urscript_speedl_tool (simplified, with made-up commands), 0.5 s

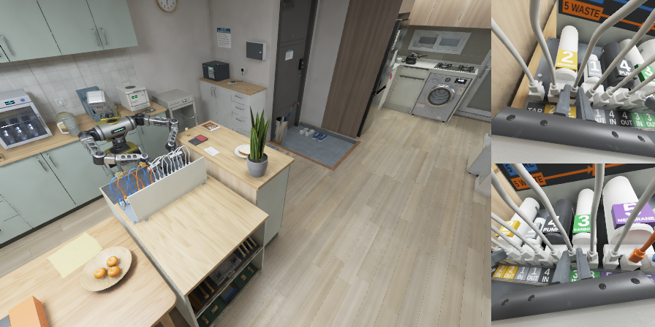R -652 1091 1309, 72 57 -39, -48 0 -88, 13. L -535 1092 1436, 55 58 -60, -74 0 -67, 13. Base. Camera 1151, 0 60 80, 100 0 0

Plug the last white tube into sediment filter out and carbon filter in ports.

right: speedl(in_tool([-0.001, -0.001, 0.002, 0.00, -0.01, -0.01]), a=5)
right: rq_move(255)
left: speedl(in_tool([0.004, 0.001, -0.003, -0.01, 0.01, 0.00]), a=5)
left: rq_move(254)
set_base([0.000, 0.000, 0.000])
